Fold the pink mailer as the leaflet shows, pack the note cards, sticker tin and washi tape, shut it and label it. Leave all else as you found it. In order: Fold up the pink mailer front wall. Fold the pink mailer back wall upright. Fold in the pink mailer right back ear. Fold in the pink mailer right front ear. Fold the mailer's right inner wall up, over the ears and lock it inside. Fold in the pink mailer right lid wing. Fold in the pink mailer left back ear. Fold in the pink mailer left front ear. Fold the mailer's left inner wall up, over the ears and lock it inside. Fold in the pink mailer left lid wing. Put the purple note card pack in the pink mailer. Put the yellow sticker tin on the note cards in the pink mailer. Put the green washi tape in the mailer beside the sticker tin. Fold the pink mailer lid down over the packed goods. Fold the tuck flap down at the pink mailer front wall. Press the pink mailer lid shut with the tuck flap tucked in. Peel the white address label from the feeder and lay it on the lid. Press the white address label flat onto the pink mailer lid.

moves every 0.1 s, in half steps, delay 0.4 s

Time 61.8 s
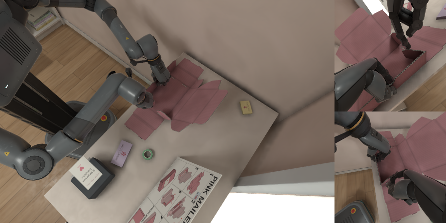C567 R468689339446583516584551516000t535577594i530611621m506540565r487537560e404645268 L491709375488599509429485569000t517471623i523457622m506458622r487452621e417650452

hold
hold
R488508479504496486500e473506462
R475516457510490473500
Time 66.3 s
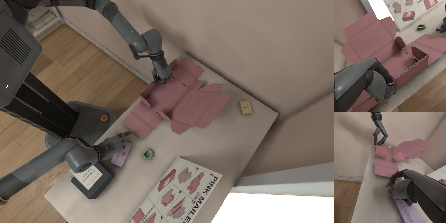C567 R445714300494597525592495539000t535577594i529610621m506540565r487537560e348650237 L491704375478597499429485569000t517470623i523456622m506457622r487452621e418648452

hold
L498500501
R501498502
hold
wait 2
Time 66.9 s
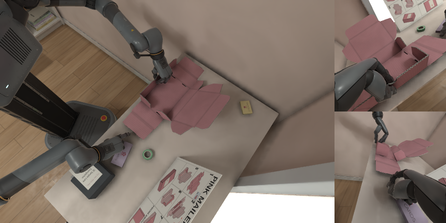C567 R445715300494597525592495539000t535577594i529610621m506540565r487537560e348651237 L491704375478597499429485569000t517470623i523456622m506457622r487452621e418648453

R493504509 L500486500
R489506516 L500474500
R496506521500498500500 L500476500
R507504524 L498486501499500503500
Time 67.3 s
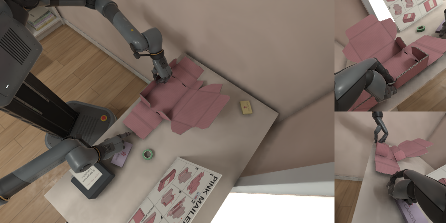C567 R445715300494597525592495539000t535577594i529610621m506540565r487537560e348651237 L491704375478597499429485569000t517470623i523456622m506457622r487452621e418648453

R517502525
R520498526
R515488521
R511480519 L497502495
